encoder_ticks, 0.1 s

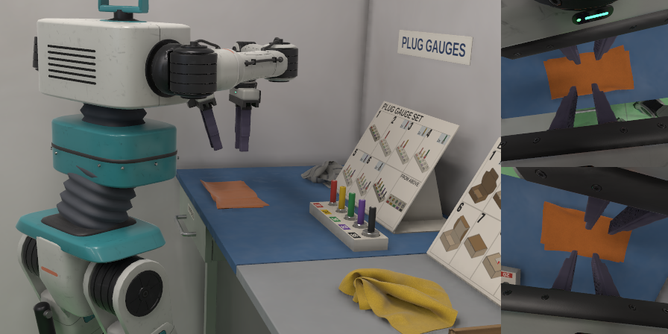R joints 91 -3 -91 58 -88 89 91, 522 47 962, -1 1 -100, 50 86 0, 30. L joints 84 39 -84 113 76 -80 39, 472 99 965, 25 -17 -95, -56 -83 0, 30. Torso joints 393. Base. Camera -900 -1216 1350, 74 64 -23, 66 -75 3
3083,2017,1012,2705,1045,3065,3081,30,3001,2496,1095,3329,2907,1133,2493,30,393,0,0,2048

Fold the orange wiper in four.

3084,1999,1009,2681,1042,3064,3119,30,3001,2482,1096,3329,2905,1130,2506,30,393,0,0,2048
